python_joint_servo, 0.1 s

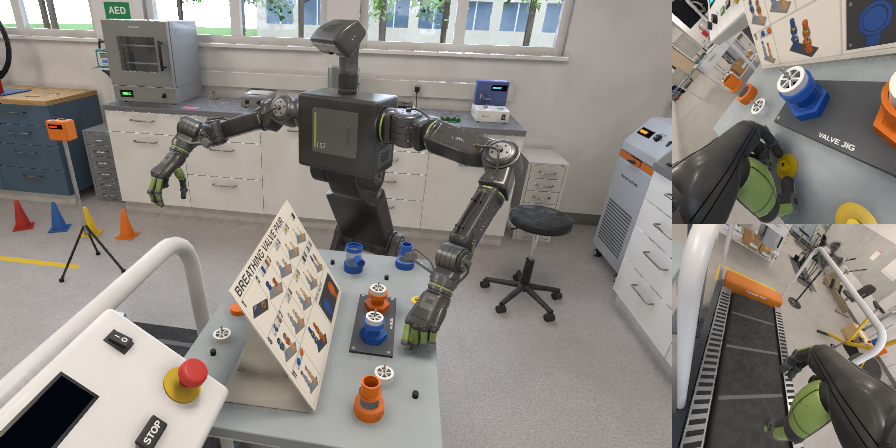R joints 21 68 -14 120 -128 78 -137, 454 -363 181, 1 3 -100, 99 -15 1, 64, tips 15 7 124, 24 86 126, 6 86 125, -10 41 66, -22 39 59. L joints 83 73 -122 86 82 -15 10, 474 450 -4, -1 1 -100, -98 19 1, 16, tips 17 -25 107, 17 -68 107, 6 -43 68, -10 -40 60, -21 -40 55. Torso joints 460. Base. Camera 1289 674 692, -79 -44 -43, -50 87 3
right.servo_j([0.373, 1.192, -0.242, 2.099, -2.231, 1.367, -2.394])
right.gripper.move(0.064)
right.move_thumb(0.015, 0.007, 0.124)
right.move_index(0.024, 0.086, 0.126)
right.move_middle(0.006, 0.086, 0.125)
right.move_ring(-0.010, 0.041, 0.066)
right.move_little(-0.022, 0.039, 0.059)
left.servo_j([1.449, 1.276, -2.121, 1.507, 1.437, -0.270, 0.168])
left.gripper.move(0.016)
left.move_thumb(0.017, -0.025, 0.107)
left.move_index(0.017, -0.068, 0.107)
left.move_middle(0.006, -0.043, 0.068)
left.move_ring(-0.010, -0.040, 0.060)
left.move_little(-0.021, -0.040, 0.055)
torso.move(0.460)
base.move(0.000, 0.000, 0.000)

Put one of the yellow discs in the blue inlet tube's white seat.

right.move_ring(-0.010, 0.041, 0.065)
right.move_little(-0.021, 0.039, 0.059)
left.servo_j([1.464, 1.288, -2.114, 1.520, 1.440, -0.291, 0.161])
left.gripper.move(0.001)
left.move_thumb(0.017, -0.028, 0.105)
left.move_index(0.018, -0.064, 0.106)
left.move_middle(0.006, -0.043, 0.066)
left.move_ring(-0.010, -0.040, 0.059)
left.move_little(-0.021, -0.040, 0.054)
